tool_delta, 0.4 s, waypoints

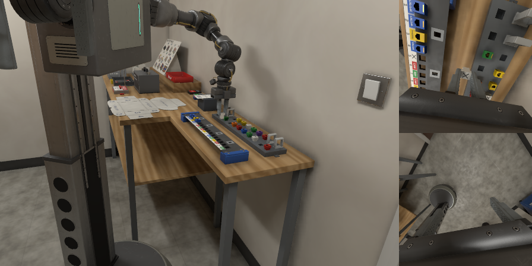R -160 32 310, 0 100 0, -24 0 -97, 110. L 123 397 1278, 0 100 1, 93 -1 37, 22. Base. Camera 479, 1 37 93, 100 -3 0

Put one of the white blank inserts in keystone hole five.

R500500500 L501403503501500500490 B500500500
